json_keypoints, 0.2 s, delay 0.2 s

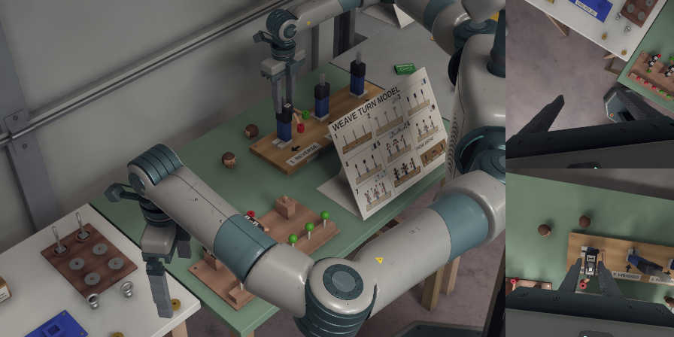R 553 -435 162, 1 -1 -100, -61 -79 0, 38. L 628 427 380, 0 0 -100, 0 -100 0, 128. Base. Camera 304 1227 1357, 16 -74 -65, -98 -17 -5
{"right": {"points": [551.6, -433.8, 281.6, 570.3, -411.7, 161.6, 534.8, -458.0, 161.7]}, "left": {"points": [628.6, 427.3, 500.4, 628.4, 353.2, 380.4, 628.3, 501.2, 380.3]}, "base": [0.0, 0.0, 0.000]}

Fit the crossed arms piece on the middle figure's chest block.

{"right": {"points": [553.6, -425.8, 333.1, 572.4, -403.6, 213.1, 536.9, -450.0, 213.2]}, "left": {"points": [628.5, 427.4, 500.3, 628.4, 353.3, 380.3, 628.2, 501.3, 380.2]}}
